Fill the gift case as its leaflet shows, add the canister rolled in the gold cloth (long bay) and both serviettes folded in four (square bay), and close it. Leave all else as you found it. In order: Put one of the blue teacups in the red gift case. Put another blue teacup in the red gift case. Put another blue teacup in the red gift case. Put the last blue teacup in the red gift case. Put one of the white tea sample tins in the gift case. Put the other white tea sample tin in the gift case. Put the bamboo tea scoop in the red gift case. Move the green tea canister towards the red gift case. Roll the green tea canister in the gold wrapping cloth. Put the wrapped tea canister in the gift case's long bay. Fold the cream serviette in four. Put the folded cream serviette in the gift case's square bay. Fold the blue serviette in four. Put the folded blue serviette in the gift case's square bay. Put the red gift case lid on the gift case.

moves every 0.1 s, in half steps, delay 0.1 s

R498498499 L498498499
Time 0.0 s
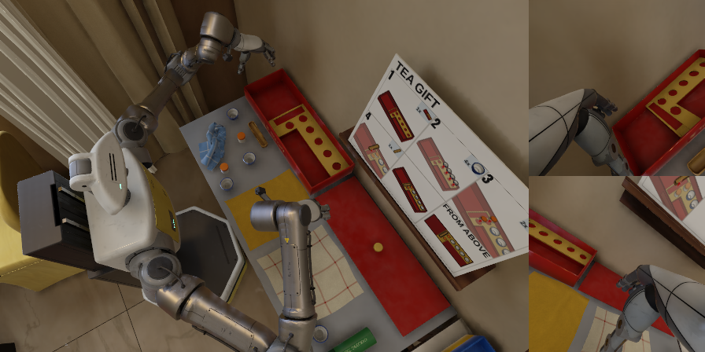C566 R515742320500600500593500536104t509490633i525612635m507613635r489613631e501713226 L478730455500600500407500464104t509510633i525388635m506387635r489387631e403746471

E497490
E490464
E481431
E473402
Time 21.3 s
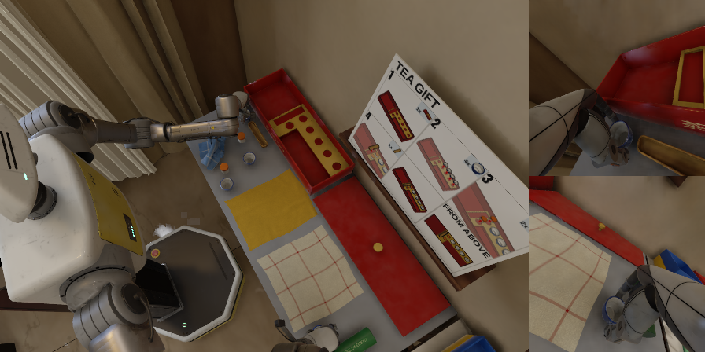C566 R526780238500600500594500533032t513516634i516581635m507547580r489543571e477667174 L463780441500600501481501402031t513483634i516419635m507453580r489456571e372745398

Rt501504500i500496500 Lt501496500i500505500
Rt501504500i500496500 Lt500497500i500503500
Rt500502500i500497500 Lt501492499i501508498m500500498r500500498
Rt500508499i500492499m500500498r500500498 Lt501486498i502513497m500500496r500500497
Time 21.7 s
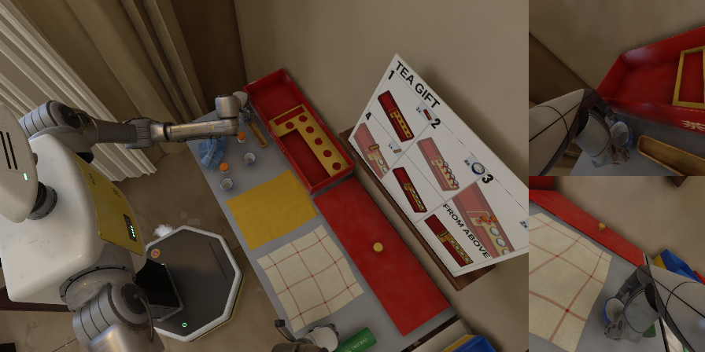C566 R526780238500600500594500533028t513518634i517578636m507547580r489543571e477667174 L463780441500600501481501402028t513482634i516422636m507453580r489456571e372745398

Rt500513498i501487497m500500496r500500497 Lt501486498i502514497r500500497
Rt501514498i502486497r500500497 Lt501485498i501514497m500500497r500500497
Rt501516497i502485496m500500497r500500497 Lt501485498m500500497r500500497
Rt501516498m500500497r500500497 Lt501485498m500500497r500500497
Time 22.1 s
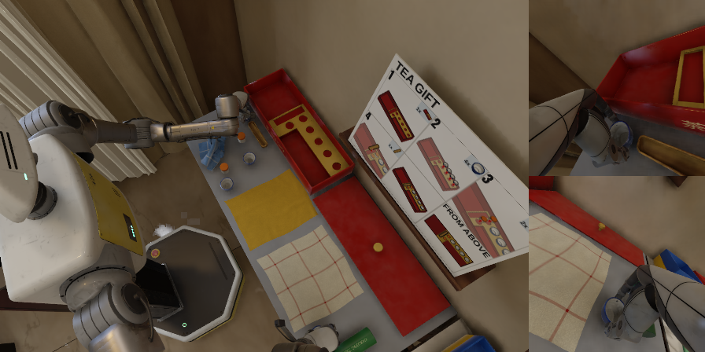C566 R526780238500600500594500533026t513519634i517576635m507547577r489543568e477667174 L463780441500600501481501402027t513481634i517423635m507453575r489456567e372745398

Rt501516498i501485497m500500497r500500497 Lt501485497m500500497r500500497
Rt501516498m500500497r500501497 Lt501485497m500500497r500499497
Rt501516497m500500497r500501497 Lt501485497m500500497r500499497
Rt501515497m500500497r500501497 Lt501485498m500500497r500499497
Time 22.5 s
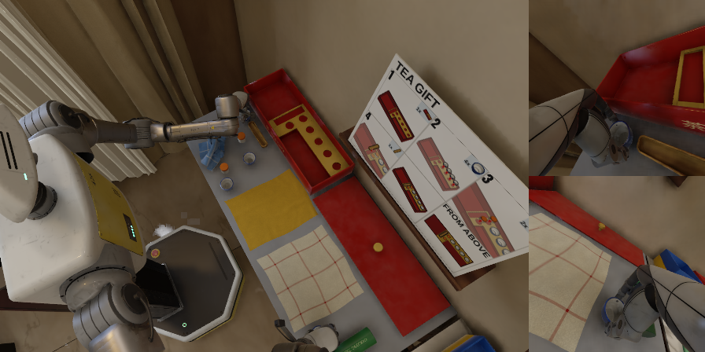C566 R526780238500600500594500533026t514520634i516577636m507547573r489544564e477667174 L463780441500600501481501402026t513481634i517423635m507453571r489456563e372745398

Rt501515497m500500497r500501497 Lt501485498m500499497r500499498
Rt500515497m500501497 Lt501485498
Rt500515497r500501499 Lt501485498m500498499r500498499
Rt500515497m500501498r500501499 Lt501485498
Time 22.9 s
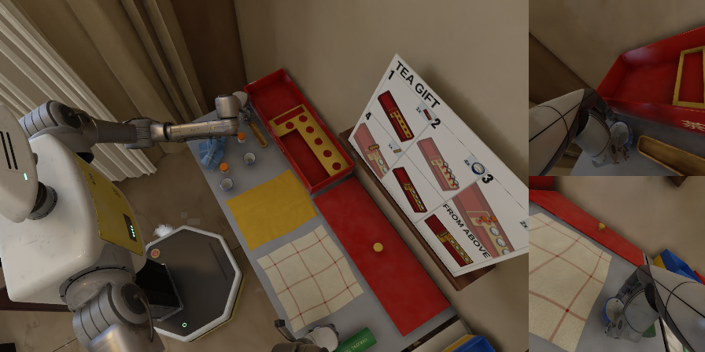C566 R526780238500600500594500533026t514520634i516577636m507548569r489545561e477667174 L463780441500600501481501402027t513481634i517423635m507452568r489454561e372745398

Rt500515497m500501499r500501499 Lt501485497
Rt500515497 Lt501485497
Rt500515497 Lt501485497
Rt500515497 Lt501485498
Rt500515497 Lt501485498
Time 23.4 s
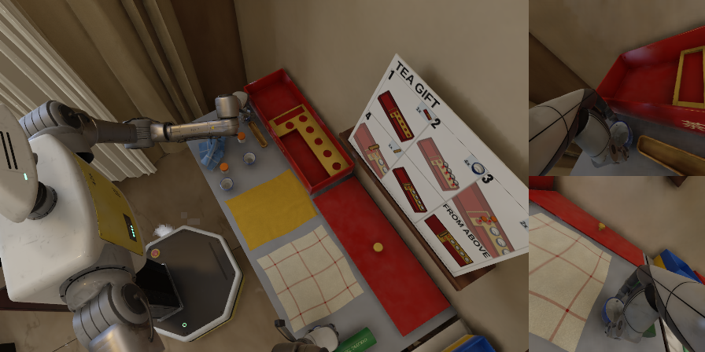C566 R526780238500600500594500533027t514520634i516577636m507549568r489546560e477667174 L463780441500600501481501402027t513481634i517423635m507451568r489453560e372745398

R497492501t500515497 L497492501t500485498
R497480501t500515498 L497478501t501485498
R497464501t500515498 L497460501t500485497
R497452501t500515498 L497446501t500485497e514488517
R497444501t500515497 L497438501499500502500t500485497e518486521
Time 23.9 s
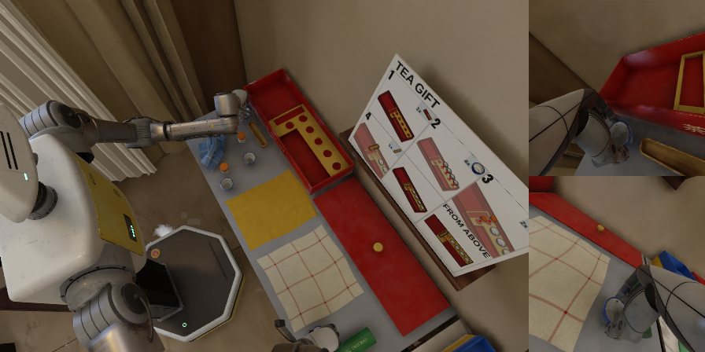C566 R526776238500600500594500533027t513520634i516576636m507549568r489546560e477664173 L463776441500600501481501402028t513481634i517423635m507451568r489453560e373745399

R496442503t500515497 L499434502t500485498e521486519
R496444503t499515497 L505436498t500485498e528488516
R498444503t499515497 L517440494t500485498e537486512
R501450514t499515497 L532458488497502501500t500485497
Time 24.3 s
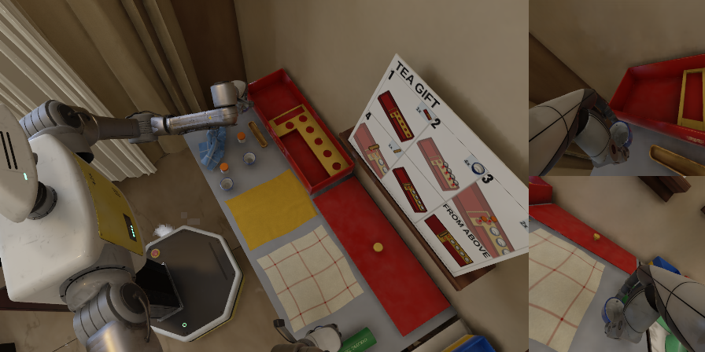C566 R526765238500600500594500533027t514520634i516576636m507549568r489546560e475654173 L464762440500600500481500402028t513481634i517423635m507451568r489453560e376742403

R502462533500502500500t499515497 L547478485498504499500t500485497
R504476546500504500500t499515497 L558492482500506500500t500485497
R505488553500504500500t499515497 L561498481500506500500t500485498
R504494555500504500500t499515497 L559498480500504500500t500485498
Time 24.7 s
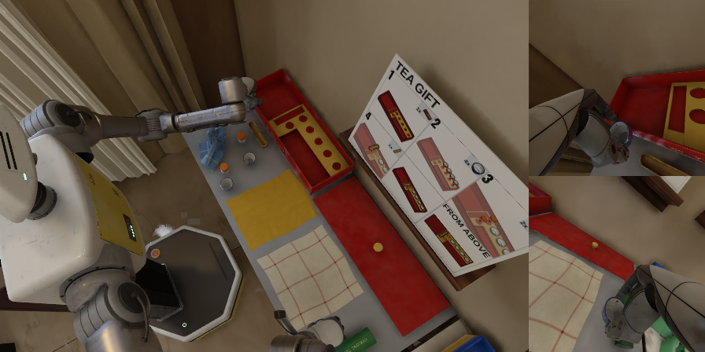C566 R527757244500600500595500532027t514520634i516576636m507549568r489546560e476651174 L473757437500600500479500402027t513481634i517423635m507451568r489453560e387740403

R503496557500504500500t499515498 L557498479500504500500t500485498
R504496555498504499500t499515498 L556496481501506498500t500485497
R504496555498504499500t499515498 L558498482501506498500t500485497
R503496557500506500500t499516497 L558498482501506498500t500485497e549478495
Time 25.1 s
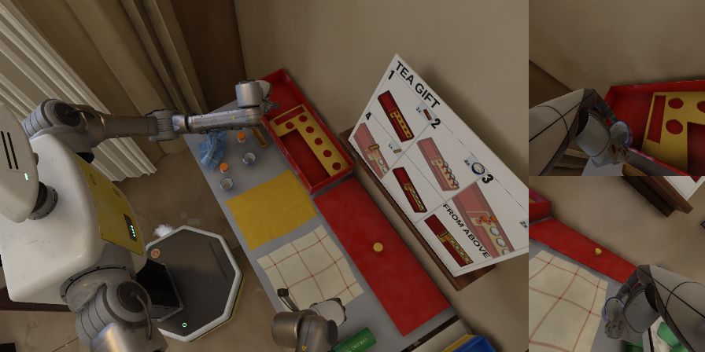C566 R529756256500600500596500529027t513519634i516576636m507549568r489546560e482659177 L487756433499600500475500403027t513481634i517423635m507451568r489453560e398737401

R505498556t499516497e533540535 L557498479t500485498e550476493
R505498556501504498500t499516497 L557498479499504497500t500485498
R504496555501504498500t499515497 L559498480498506499500t500485498
R504496555500504500500t498515497 L559498480500506500500t500485497
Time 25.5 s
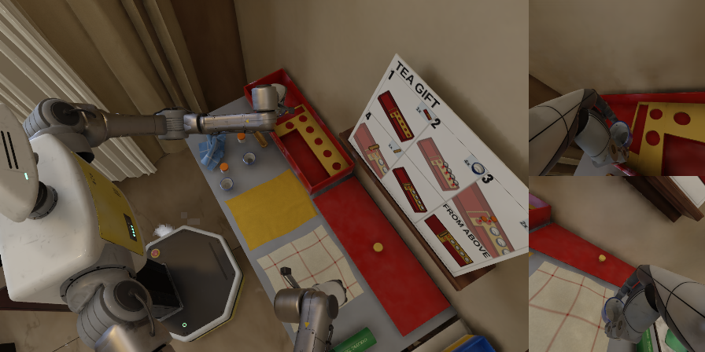C566 R530756268500600500597500525027t513520634i516576636m507549568r489546560e488668184 L500757429499600500472500404027t513481634i517423635m507451568r489453560e408732399

R504496555500504500500t498515497 L556496481501506498500t500485497
R503496557500504500500t498515497 L556496481t500485497
R503496557498504499500t498515497 L556498481499504497500t500485498
R503496557498504499500t498515497 L557504479499506497500t500485498
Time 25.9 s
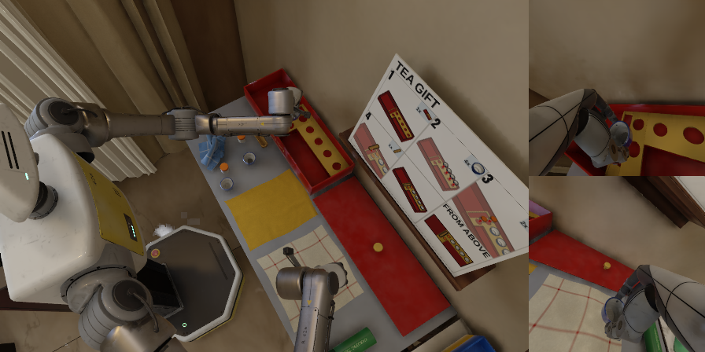C566 R532756281500600500598500522027t513520634i516576636m507549568r489546560e496678194 L515757424499600500468499405027t513481634i517423635m507451568r489453560e421725394

R505496556501506498500t498515497 L554512482501506498500t500485498
R505496556t498515497 L542526487501504498500t500485497
R504496555500504500500t498515497 L525544491t500485497
R502496549500504500500t498515497 L512552495t500485497
